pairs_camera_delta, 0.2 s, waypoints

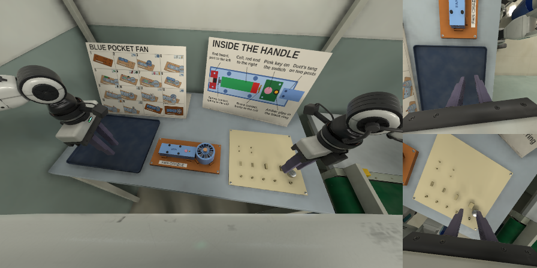R 308 112 455, -1 58 82, 97 -18 13, 40. L -325 49 487, 0 58 82, 3 82 -58, 29. Base. Head 0 55. Camera 495, 0 -57 -82

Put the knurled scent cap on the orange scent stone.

R: position x=+20 y=+9 z=+6 rotation rx=+0.0 ry=-3.9 rz=-6.4 | L: position x=+0 y=+0 z=+0 rotation rx=+0.0 ry=+0.0 rz=+0.0 | base forward=+0 left=+0 turn_left=+0.0
